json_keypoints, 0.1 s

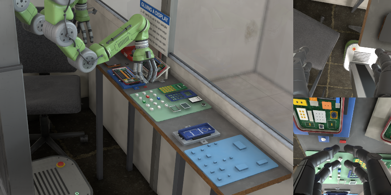R 467 -199 42, 3 -33 -94, 99 10 -1, 7, tips 19 -12 146, 18 12 146, -18 11 147, -18 -12 147. L 352 314 78, 0 0 -100, 12 -99 0, 126, tips 18 74 147, 18 -74 147, -18 -74 147, -18 74 147. Base. Camera -405 -1746 961, 43 76 -49, 88 -47 5
{"right": {"points": [463.6, -159.2, 155.3, 453.7, -200.7, 42.3, 480.6, -197.9, 42.1], "thumb": [18.5, -11.5, 146.5], "index": [18.4, 11.5, 146.4], "middle": [-18.4, 11.4, 146.5], "ring": [-18.4, -11.7, 146.8]}, "left": {"points": [352.0, 314.3, 198.4, 360.6, 241.6, 78.5, 343.6, 386.7, 78.3], "thumb": [18.4, 74.0, 146.6], "index": [18.4, -74.1, 146.5], "middle": [-18.4, -74.1, 146.5], "ring": [-18.4, 74.1, 146.5]}, "base": [0.0, 0.0, 0.000]}

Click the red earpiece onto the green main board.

{"right": {"points": [468.8, -161.3, 149.2, 456.3, -203.3, 36.7, 483.6, -202.4, 36.6], "thumb": [18.5, -11.0, 147.0], "index": [18.4, 10.8, 146.7], "middle": [-18.4, 10.7, 146.6], "ring": [-18.4, -11.8, 146.8]}, "left": {"points": [351.9, 314.5, 198.3, 360.5, 241.8, 78.4, 343.5, 386.9, 78.3]}, "base": [0.0, 0.1, 0.000]}
